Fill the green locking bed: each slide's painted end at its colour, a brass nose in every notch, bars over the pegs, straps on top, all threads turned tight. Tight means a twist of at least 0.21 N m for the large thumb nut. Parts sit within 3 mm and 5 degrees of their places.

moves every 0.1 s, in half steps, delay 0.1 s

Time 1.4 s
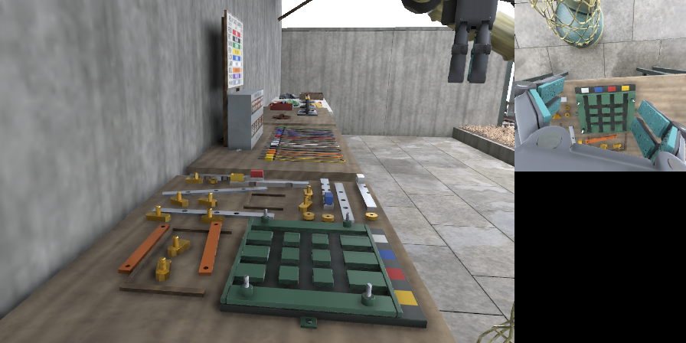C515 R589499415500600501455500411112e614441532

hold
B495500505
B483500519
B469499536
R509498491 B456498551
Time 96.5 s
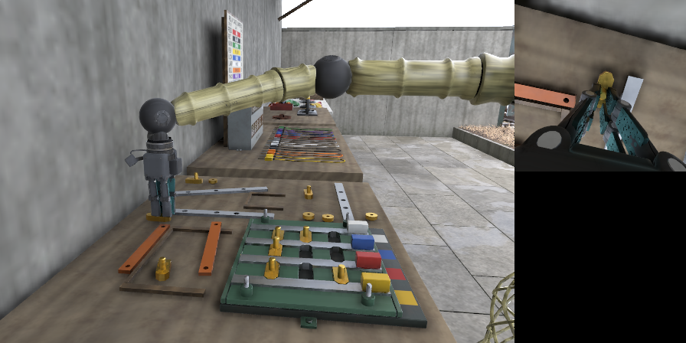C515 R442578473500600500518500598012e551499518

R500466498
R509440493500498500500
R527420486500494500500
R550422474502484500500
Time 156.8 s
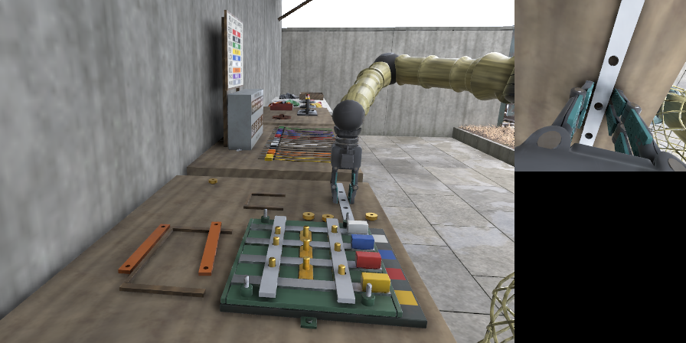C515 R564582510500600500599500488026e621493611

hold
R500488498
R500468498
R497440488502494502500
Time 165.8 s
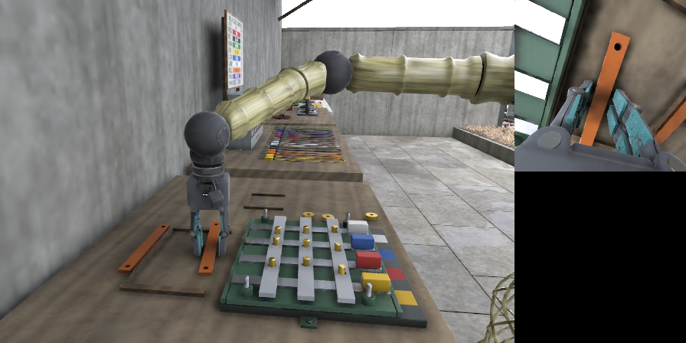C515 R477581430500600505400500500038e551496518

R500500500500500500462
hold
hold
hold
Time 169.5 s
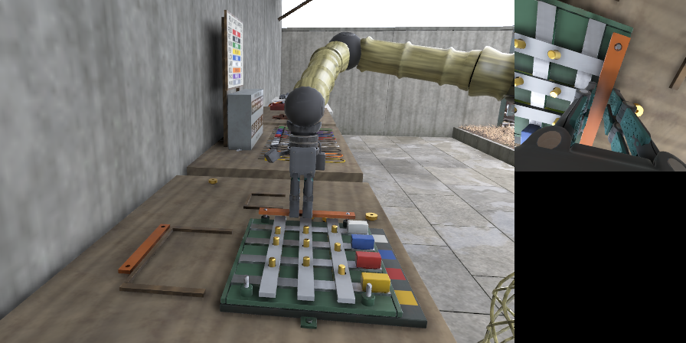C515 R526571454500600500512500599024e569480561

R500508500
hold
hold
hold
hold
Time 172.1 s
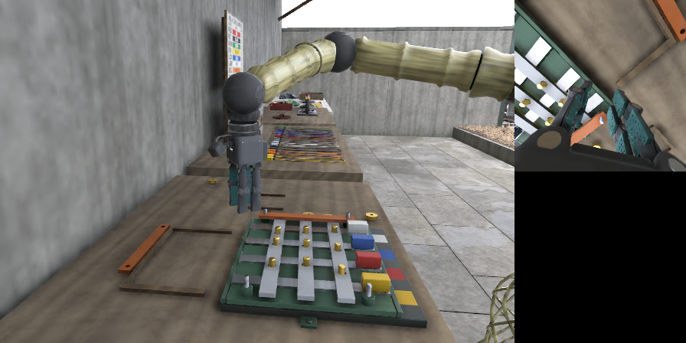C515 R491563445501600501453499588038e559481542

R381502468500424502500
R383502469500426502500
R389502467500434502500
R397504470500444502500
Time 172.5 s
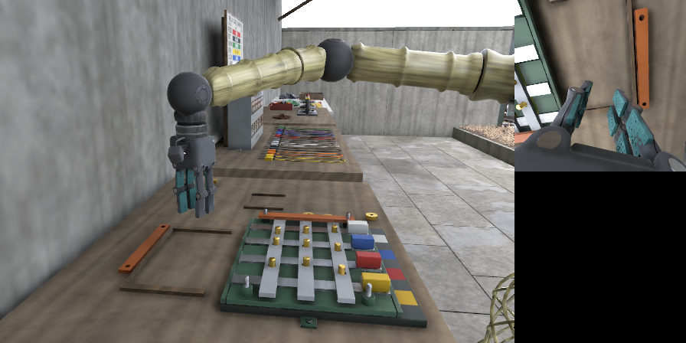C515 R465563438502600501413501550038e552488521

R406510474500450504500
R420522478500460504500
R432534481500470504500
R455544488500480502500
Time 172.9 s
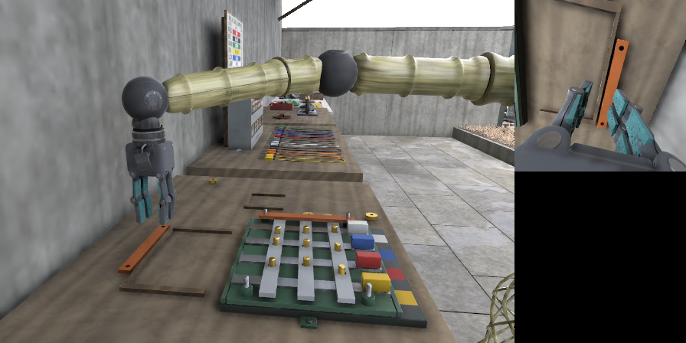C515 R446566433502600500402502518038e549496495

R479546494
R494534500
R498516502
hold
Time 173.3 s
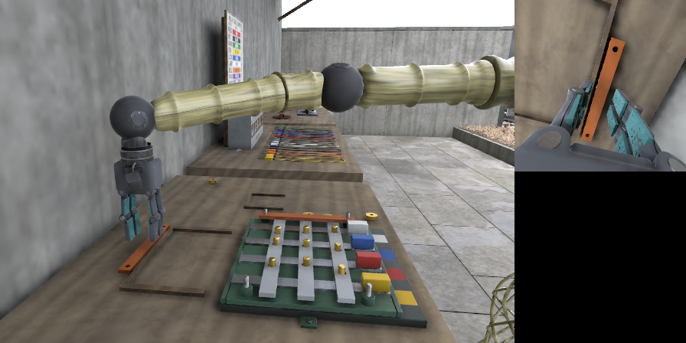C515 R441575432502600500401501512038e550504481

hold
R500498500500500502470
R496498500
R492500501500500502500
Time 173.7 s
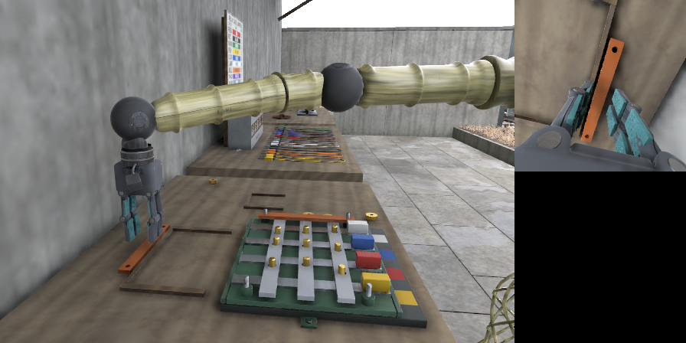C515 R441575432500600500401500512028e549504482

R494510497
R496518498
R498522500
R500522500
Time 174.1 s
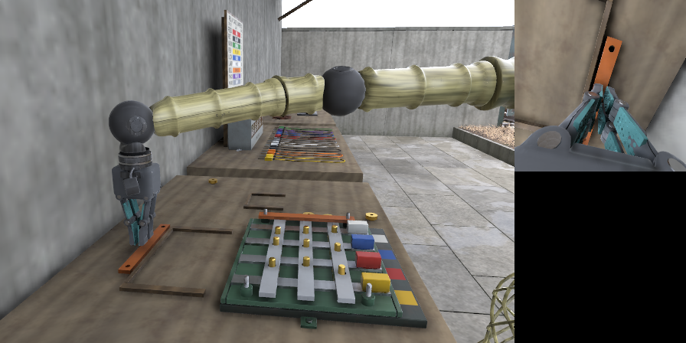C515 R440577432500600500401500512006e550506478

R500518500
R500514500
R502508500
R500508498
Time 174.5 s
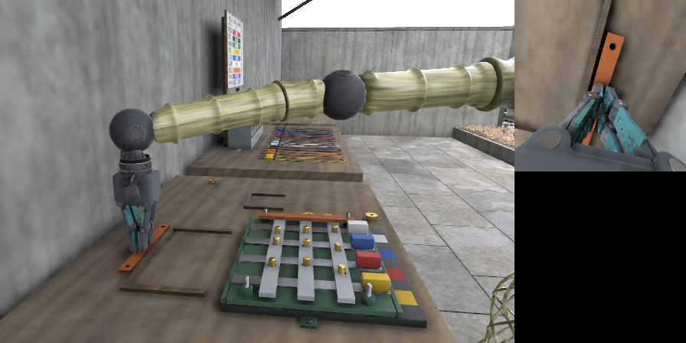C515 R440580432500600500401500512006e550509477

R494508498
R490508499
R486508501
R490508501e518522424
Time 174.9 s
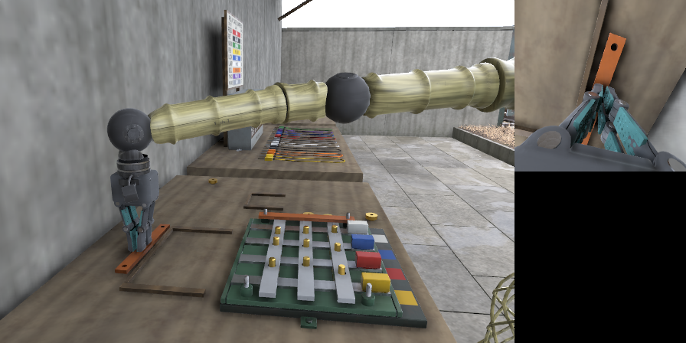C515 R438580432500600500401500512006e551510472

Re514516449
hold
hold
R496484500502500502532e489480537
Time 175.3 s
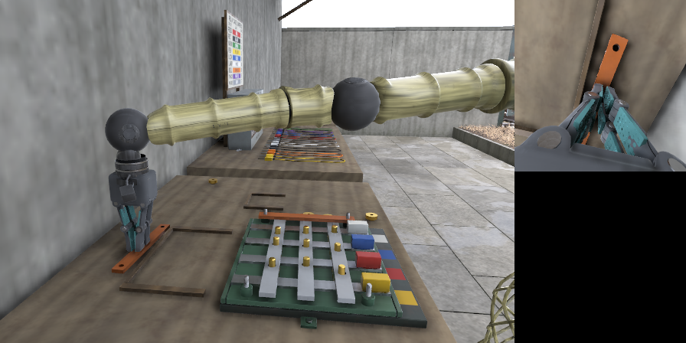C515 R438580432500600500401500512006e553513462

R498458502e481462566
R502430506e482448574
R509416507498500500500e484442570
R517436513
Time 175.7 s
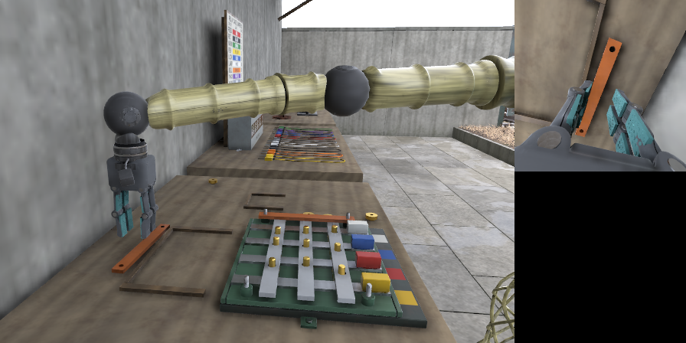C515 R438568433499600501401499512038e550503476

R522462518498504500500
R520488518500522500500
R513500513500544498500
R508506501500562498500
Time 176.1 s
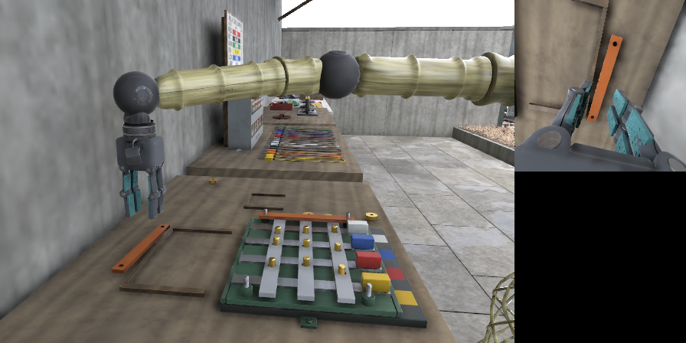C515 R442563436499600501403499524038e549497489

R504506500500572500500
R502506504500576500500
R502504506498576500500
R502504502500576500500
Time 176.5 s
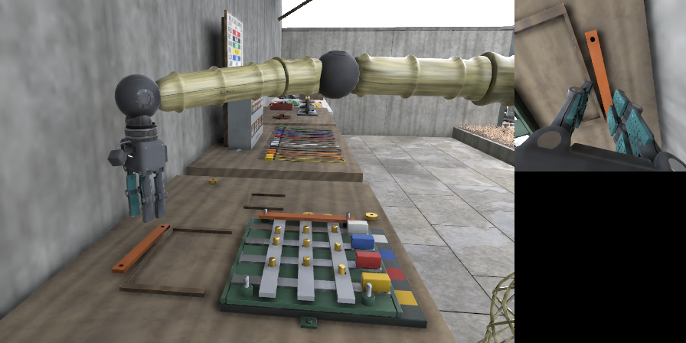C515 R443565437500600501429499570038e549497491

R502504500500578500500
R502504500500578502500
R502504502500578502500
R502504502500578500500
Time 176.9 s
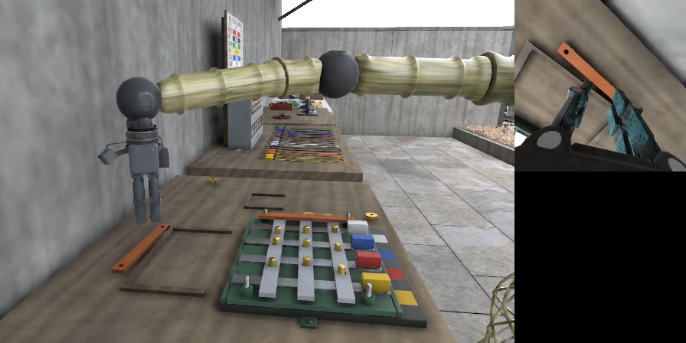C515 R443566437500600501480499598038e549497492

R502506500500576500500
R502506498500576500500
R502504500500578502500
R502504500500578502500
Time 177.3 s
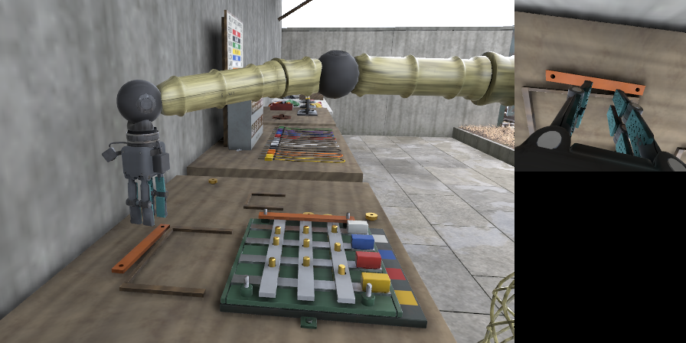C515 R443567437500600501537499593038e549497492

R500504502498578500500
R500506500498578500500
R502506500500576502500
R502504500500576502500
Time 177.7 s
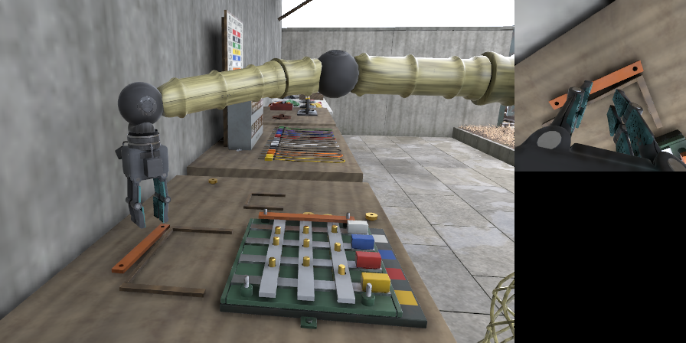C515 R443568437500600501583500556038e549497493

R502504500500576500500
R502506500498576500500
R500510500498572502500
R500516502500552500500
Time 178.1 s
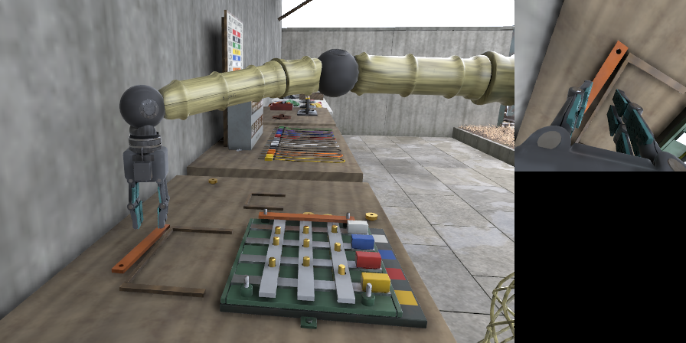C515 R443570437499600500600501502038e549496493

R502526500500530500500
R502538498500514500500
R502540500
R502526500
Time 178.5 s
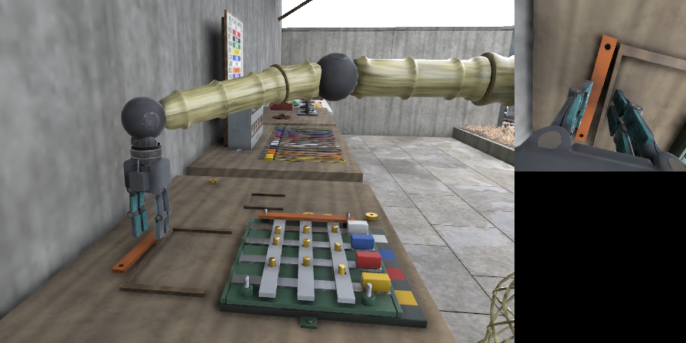C515 R444576437499600501598501481038e549499493

hold
hold
hold
R496508500500500500470
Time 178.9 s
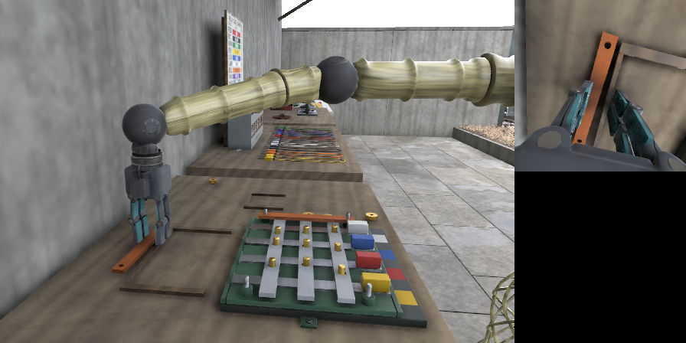C515 R444578437499600501598501482038e549500493

R492518503
R494524502
R496524502
R498528500
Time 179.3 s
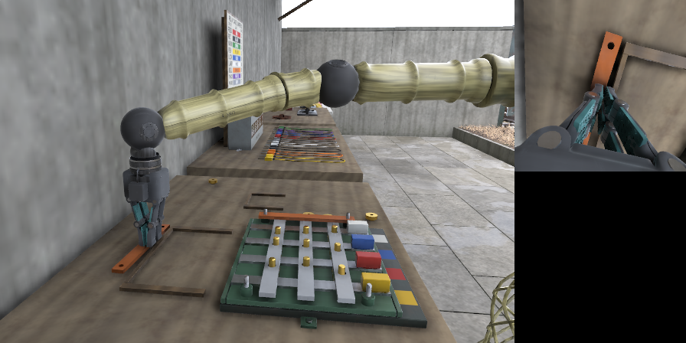C515 R443580438499600500598501482005e549503491

R498534500
R498536500
R498538500
R496538502
R490538503
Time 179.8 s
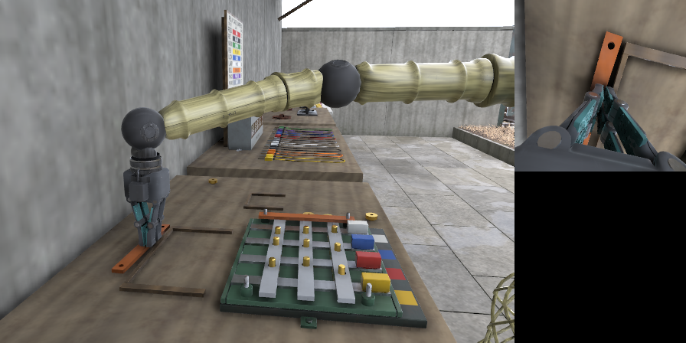C515 R443580438498600501598502482004e549503490

R484538503
R482538503
R488538503
R490538503
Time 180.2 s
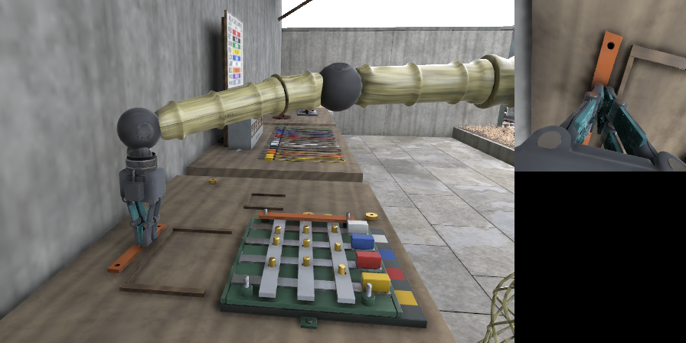C515 R440580438498600500598502482004e549505485

R492532501
R492524501
R494516502
R496508502
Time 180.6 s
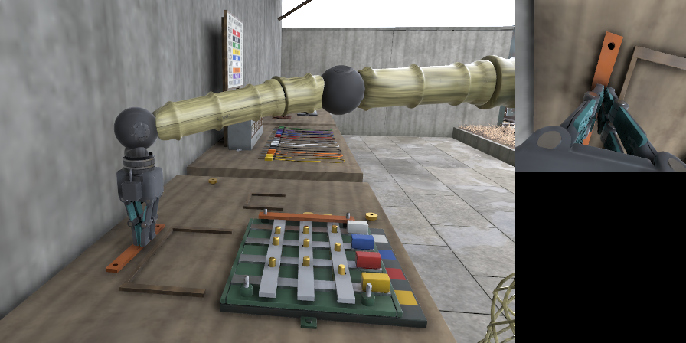C515 R439580438499600500598501482005e550506482

R498506500
R498504500
hold
hold
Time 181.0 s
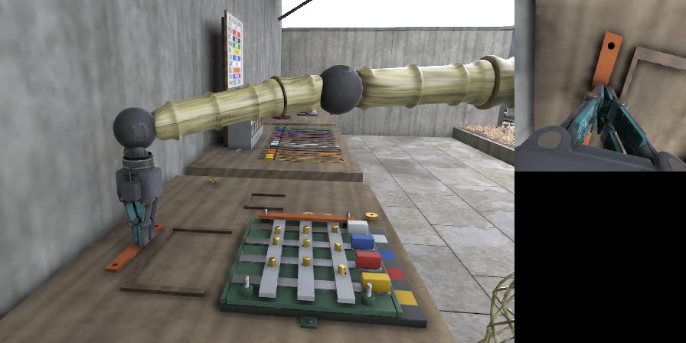C515 R439580438499600500598501482004e549506483

R502506500500500500533
R506506500
R506512500500498500500
R506522500
